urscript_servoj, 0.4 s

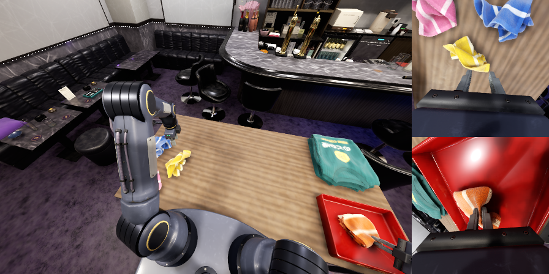R joints 108 79 84 57 127 -68 -149, 272 -703 56, 55 22 -81, -84 12 -53, 8. L joints -11 38 -33 92 1 49 85, 491 319 193, 0 0 -100, 98 19 0, 40. Torso joints 590. Base. Camera 47 17 820, 63 16 -76, 25 -97 0
servoj([1.8894, 1.3748, 1.4673, 0.9951, 2.2211, -1.1871, -2.6037]) # right
rq_move(236) # right
servoj([-0.1834, 0.6682, -0.5765, 1.6129, 0.0153, 0.8496, 1.4787]) # left
rq_move(162) # left
set_torso([0.590])
set_base([0.000, 0.000, 0.0000])

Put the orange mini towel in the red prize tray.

servoj([1.9182, 1.3675, 1.4424, 1.0790, 2.1383, -1.0665, -2.6238]) # right
rq_move(241) # right
set_base([0.000, 0.000, 0.0002])
